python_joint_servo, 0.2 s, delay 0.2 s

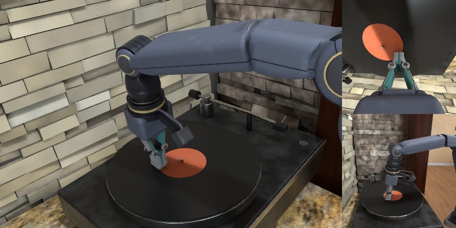R joints -51 16 12 85 -12 74 14, 356 359 160, 17 2 -99, -76 63 -12, 0. Camera -136 204 535, 86 21 -47, 18 -98 -11
arm.servo_j([-0.884, 0.276, 0.203, 1.490, -0.205, 1.287, 0.238])
arm.gripper.move(0.000)

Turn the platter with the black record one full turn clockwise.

arm.servo_j([-0.820, 0.346, 0.182, 1.400, -0.201, 1.293, 0.146])
